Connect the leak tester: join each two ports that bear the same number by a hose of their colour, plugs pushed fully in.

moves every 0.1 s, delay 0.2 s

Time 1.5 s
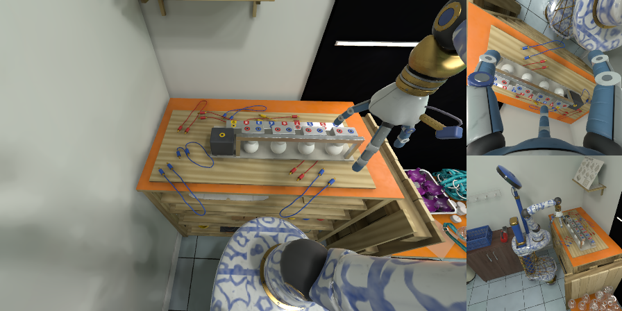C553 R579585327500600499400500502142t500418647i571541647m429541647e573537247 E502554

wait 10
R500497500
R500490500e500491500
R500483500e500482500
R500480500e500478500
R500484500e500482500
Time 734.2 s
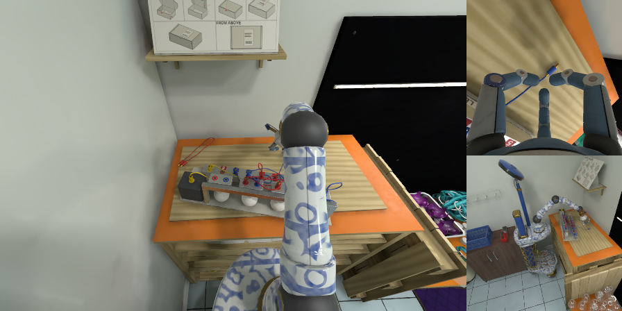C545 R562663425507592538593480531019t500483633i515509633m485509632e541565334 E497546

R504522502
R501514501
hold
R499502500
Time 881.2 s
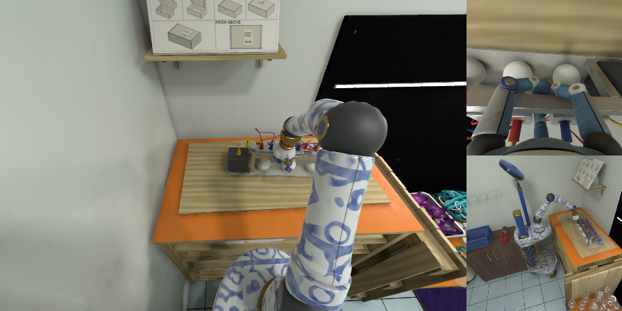C546 R549656392499597522412489545002t500500629i490508629m488494634e547546312 E497546

R492493474t500496502
R491493475502499499500t500498501i504497501
R490493475m525498489
R490493474i503498501
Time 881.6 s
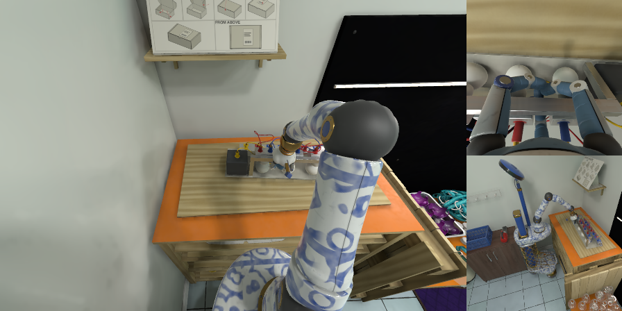C546 R548656385499598522412488546011t500494631i494505630m473503642e546543307 E497546

R490493474
R492493478503498499500m529495487
R493493483
R495493487
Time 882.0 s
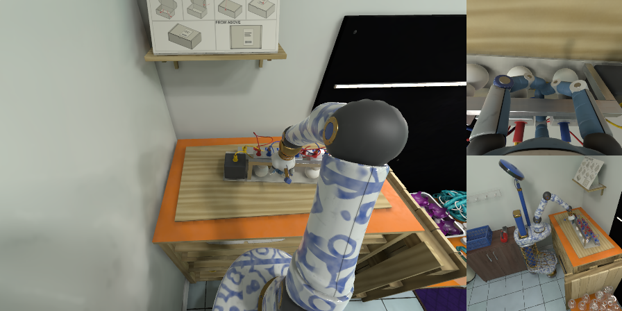C546 R546656379498598522412488545011t500494631i494505630m474505643e545541303 E497546

Rt500499500i503499501
hold
hold
hold
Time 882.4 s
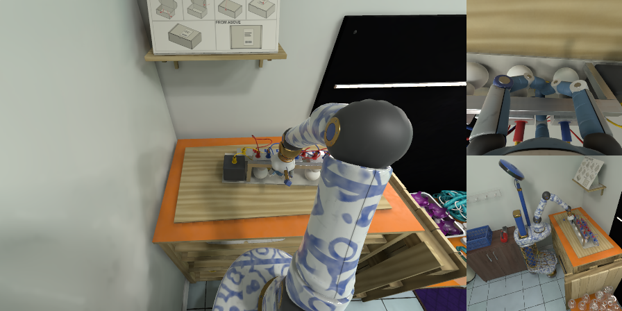C546 R546656378498598522411488545009t500493631i495505630m477505642e545540302 E497546

hold
Rt500501500
hold
hold
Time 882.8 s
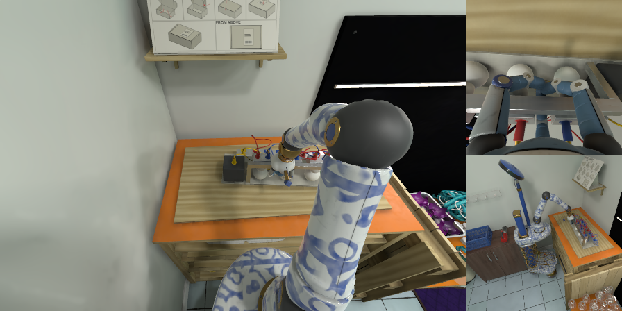C546 R546656378499597522411488545007t500493631i496505630m480504641e545540302 E497546

R497494493
hold
hold
Ri501498500
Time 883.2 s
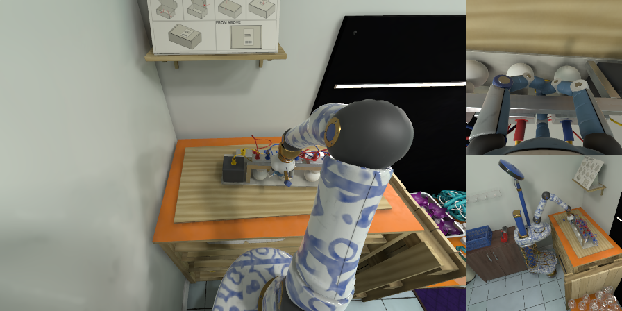C546 R546656378499597522411488545005t500493631i496505630m483503641e545540302 E497546

hold
hold
hold
hold
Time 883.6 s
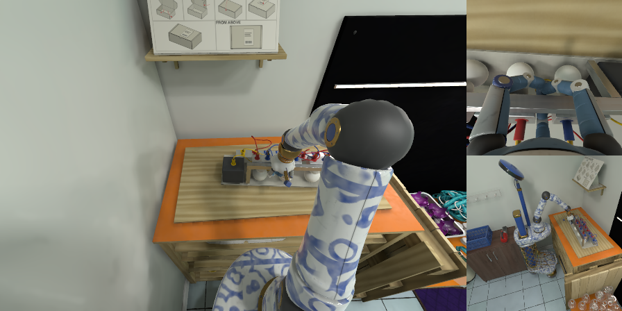C546 R546656377499597523411488545004t500493631i496505630m485503640e545540302 E497546

hold
hold
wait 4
Ri500499500
hold
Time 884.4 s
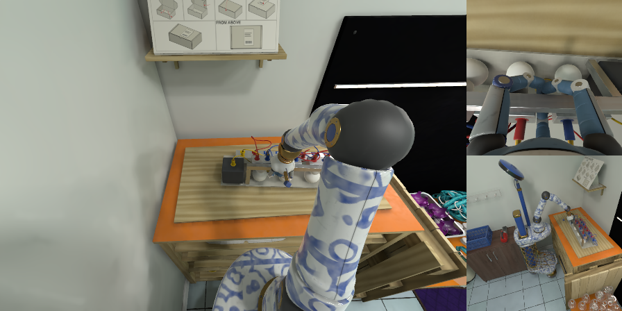C546 R545656377499597523411488544002t500493631i497505631m486502640e545540302 E497546

R499496498
R500497498
R501499499
R502500497
R502500493
R501500489
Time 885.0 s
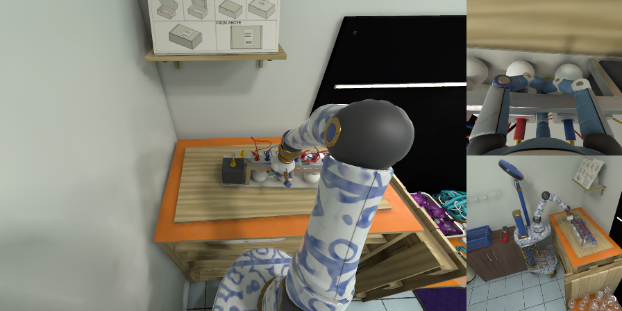C545 R546656378499597524411488544001t500493632i499506632m489502638e545540303 E497546

R501500486t500504497i493495494m518494487
R501499484t500514488i482487480m531486470
R501499482t500518483i477485470m537482458
R502499480500500500500t500512489i482487478m535484466
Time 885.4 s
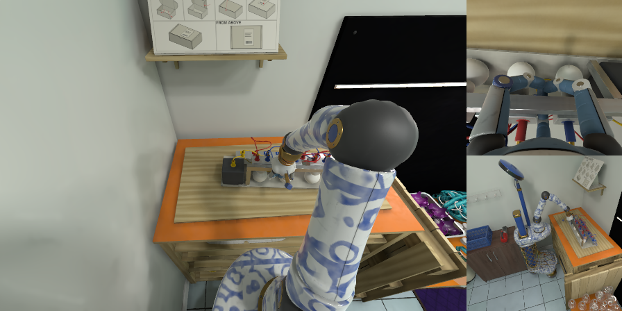C546 R546656375499597524411488544002t500494630i498507631m486505639e545539300 E497546

R502499478t500505496i492490491m532487474
R502498475500500500500t500500499i496493497m527490481
R502498475t500496502i501496501m522492487
R501499476500500501500t500493504i505499504m517495491
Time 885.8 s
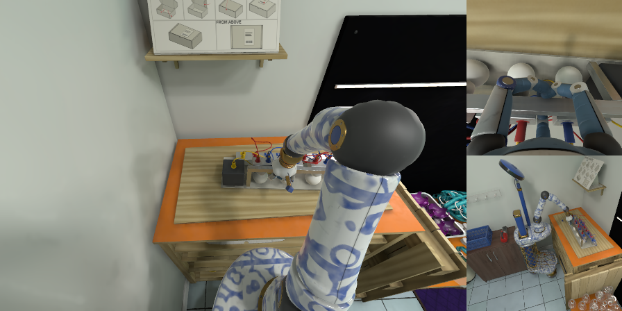C546 R547656372500597524411489543003t500499627i492507626m485504638e545538297 E497546

R501499478i505499504
R500499480m521491489
R500498482t500508494i492493491m535481474
R500498484t500517485i481487475m547475454
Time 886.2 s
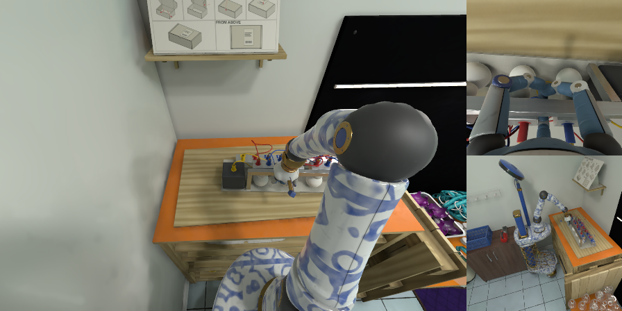C546 R547656367499597523411489543011t500492631i495506630m477511642e545537294 E497546

Rt500520481i478486468m549473442
Rt500512490i489490485m543477455
Rt500507494i492494492m537481467
Rt500503497i496497497m533484475
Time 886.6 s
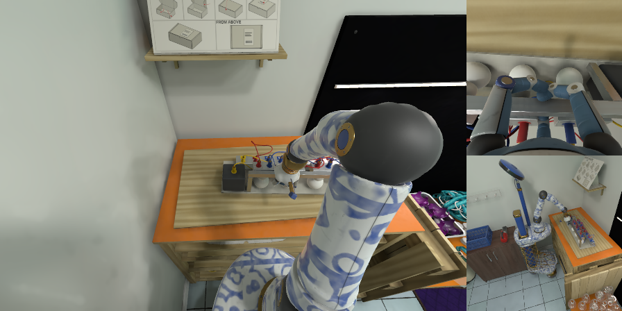C546 R548657365499597523411489543004t500499626i488502621m484506636e545536294 E497546

R499498490t500500499i499499501m529486481
Rt500498502i503502505m524489487
Rt500495504i507504508m518492491
Rt500495504i508505508m517493491
